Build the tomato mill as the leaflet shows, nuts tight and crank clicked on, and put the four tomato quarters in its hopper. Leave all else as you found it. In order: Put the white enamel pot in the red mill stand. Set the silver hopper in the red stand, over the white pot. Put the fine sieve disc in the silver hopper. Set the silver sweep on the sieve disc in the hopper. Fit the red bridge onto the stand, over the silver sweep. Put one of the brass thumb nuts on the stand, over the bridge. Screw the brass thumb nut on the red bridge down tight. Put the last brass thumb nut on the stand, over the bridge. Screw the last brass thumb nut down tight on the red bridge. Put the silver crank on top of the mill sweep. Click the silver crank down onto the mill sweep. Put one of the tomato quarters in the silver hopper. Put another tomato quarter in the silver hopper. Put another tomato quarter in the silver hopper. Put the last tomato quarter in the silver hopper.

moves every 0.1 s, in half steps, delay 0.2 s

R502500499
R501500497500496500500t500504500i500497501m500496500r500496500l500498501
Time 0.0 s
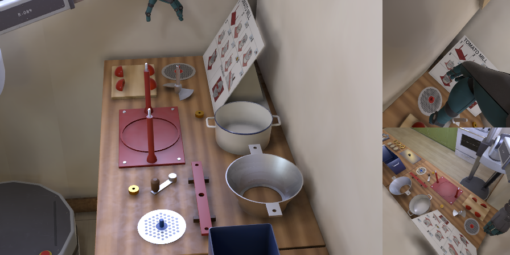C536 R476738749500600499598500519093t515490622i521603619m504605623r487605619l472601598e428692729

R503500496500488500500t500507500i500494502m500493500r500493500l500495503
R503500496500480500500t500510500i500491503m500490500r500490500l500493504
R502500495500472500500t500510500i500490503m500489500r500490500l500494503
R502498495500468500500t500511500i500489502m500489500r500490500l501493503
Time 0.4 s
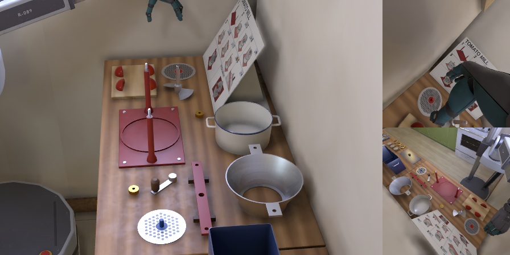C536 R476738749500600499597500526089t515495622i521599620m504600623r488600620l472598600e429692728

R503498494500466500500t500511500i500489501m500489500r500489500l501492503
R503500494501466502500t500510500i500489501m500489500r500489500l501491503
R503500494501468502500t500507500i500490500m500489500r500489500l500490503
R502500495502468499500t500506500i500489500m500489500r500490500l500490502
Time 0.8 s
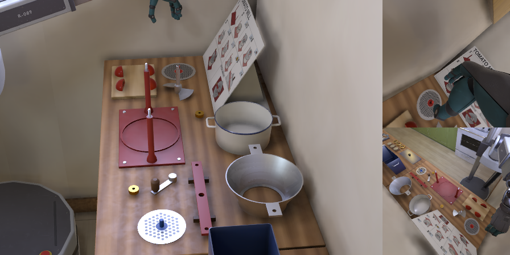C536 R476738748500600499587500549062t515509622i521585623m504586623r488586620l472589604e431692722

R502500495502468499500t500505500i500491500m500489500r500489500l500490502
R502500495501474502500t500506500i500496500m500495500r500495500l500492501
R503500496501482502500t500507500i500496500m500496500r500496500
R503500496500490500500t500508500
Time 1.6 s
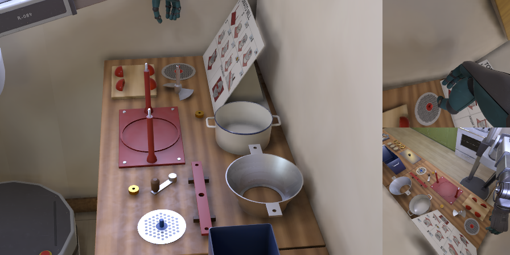C536 R477738747500600500568500573025t516527621i521566623m504568623r488571620l472573608e437692716

hold
Rm500501500
hold
R503500496
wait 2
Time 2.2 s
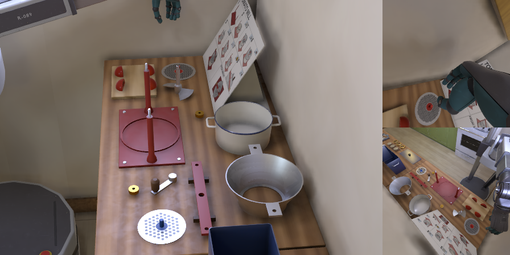C536 R477738747500600500569500573030t515525622i521570623m504570623r488571620l472573608e437692716

hold
R502496499
R502482499e501482502
R502466499e501466502
R502454499e500454500
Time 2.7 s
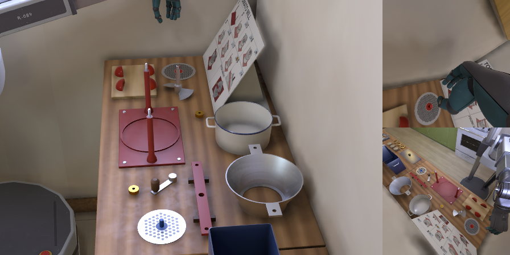C536 R477737747500600500569500573030t515525622i521570623m504570623r488571620l472573608e438691716

R501448497e500450500
R501450497e500450500
R502452499e501454502
R502458499e501458502
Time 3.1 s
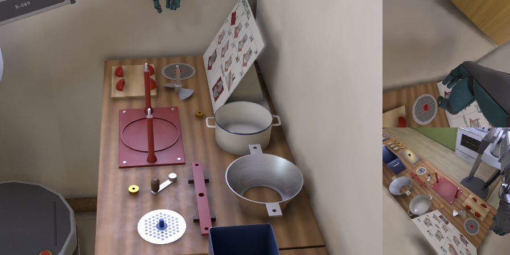C536 R477727747500600500569500573030t515525622i521570623m504570623r488571620l472573608e438682716

R502466499e500464500
R502478499e500476500
hold
R501500497
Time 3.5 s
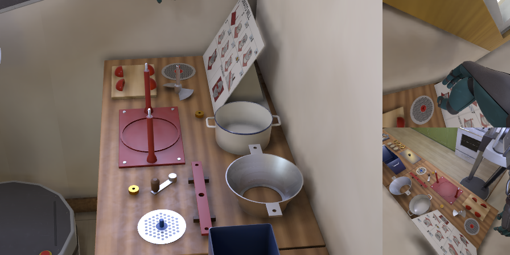C536 R477718747500600500569500573030t515525622i521570623m504570623r488571620l472573608e438672716

hold
hold
hold
B500499500
B499495500
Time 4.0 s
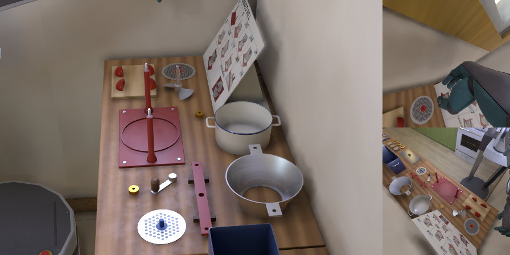C536 R477718747500600500569500573030t515525622i521570623m504570623r488571620l472573608e437671716

B497488500
B495481500
B493476500
B492470500
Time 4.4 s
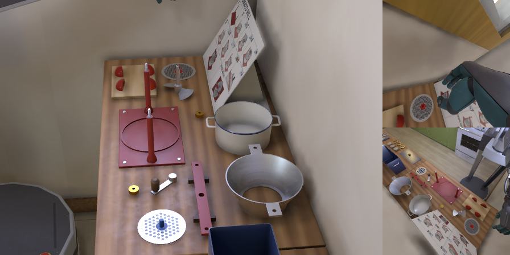C536 R477718744500600499569500573030t515525622i521570623m504570623r488571620l472573608e437671713

B491464501
B490458501
B488454500
B487450500
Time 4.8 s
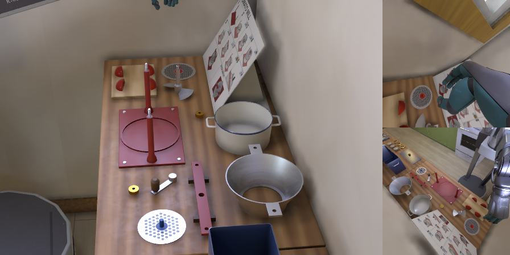C536 R476718729500600499568500573030t515525622i521570623m504570623r488571620l472573608e437671699

B486446501
B485443501
B484440501
B484438500
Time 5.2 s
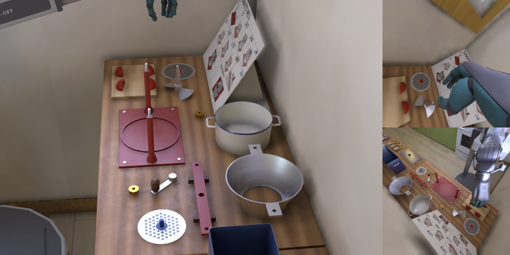C536 R474718706500600500568500573030t515525622i521570623m504570623r488571620l472573608e435671677

B484437500
B484437501
B484438501
B484438501
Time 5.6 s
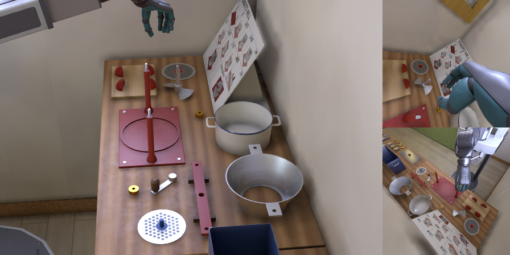C536 R473718677500600500568500573030t515525622i521570623m504570623r488571620l472573608e434671649

B484439501
B485442500
B486445500
B486448501
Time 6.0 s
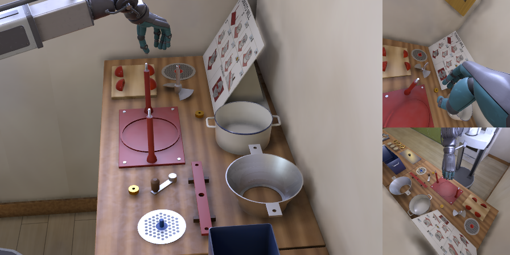C536 R471718650500600500568500573030t515525622i521570623m504570623r488571620l472573608e432671621

B487452501
B489456500
B490461500
B491467500
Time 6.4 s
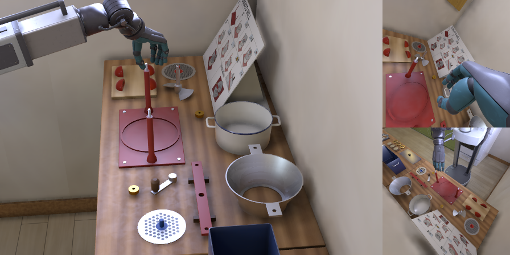C536 R469718627500600500568500573030t515525622i521570623m504570623r488571620l472573608e431671598

B493473500
B495479500
B496485501
B498491501
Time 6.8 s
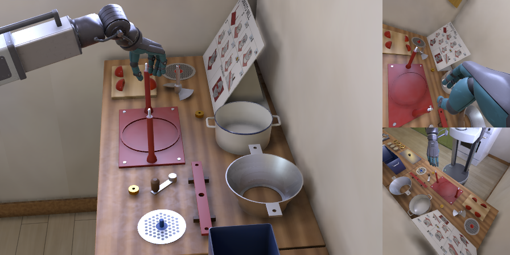C536 R469718612500600500568500573030t515525622i521570623m504570623r488571620l472573608e430671582

hold
hold
hold
hold
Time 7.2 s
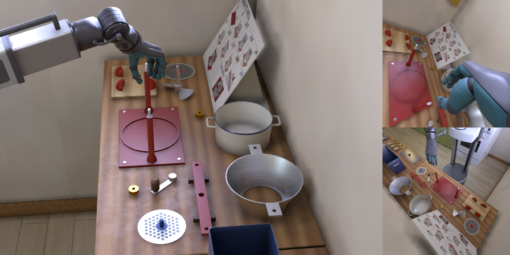C536 R469718609500600500568500574030t515525622i521570623m504570623r488571620l472573608e430671578

hold
R516510501
R534522505
R556544509504500495500
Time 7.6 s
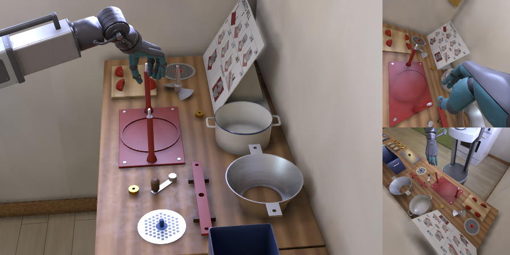C536 R469718610500600500568500574030t515525622i521570623m504570623r488571620l472573608e430671578

R574562513509500491500
R582570514512500489500
R583570513516502487500
R583570513517502485500
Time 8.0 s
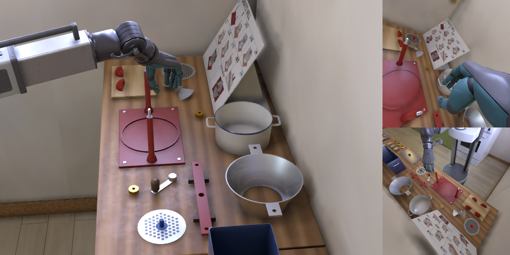C536 R482729613504600504567495574030t515525622i521570623m504570623r488571620l472572608e439680579

R584568515515500486500
R585566517515500486500
R587566516515502486500
R587564516511502487500
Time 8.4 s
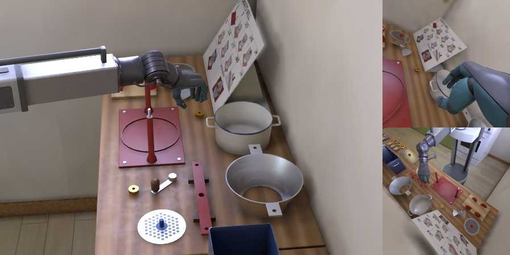C536 R501744617513598515566480572030t515525622i521570623m504570623r488571620l472572608e453697579

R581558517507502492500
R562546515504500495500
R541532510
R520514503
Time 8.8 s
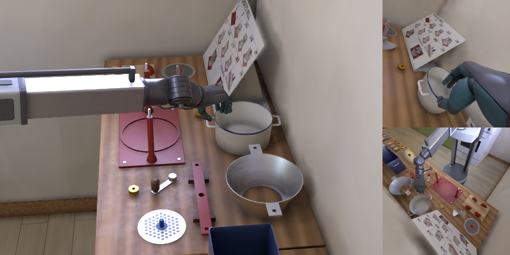C536 R519758621520596522565471570030t515525622i521570623m504570623r488571620l472572608e468713580

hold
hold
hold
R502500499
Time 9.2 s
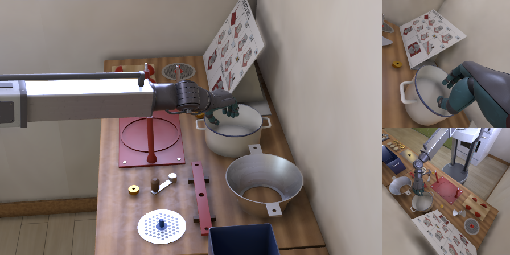C536 R522761622521595522565470570030t515525622i521570623m504570623r488571620l472572608e473717581

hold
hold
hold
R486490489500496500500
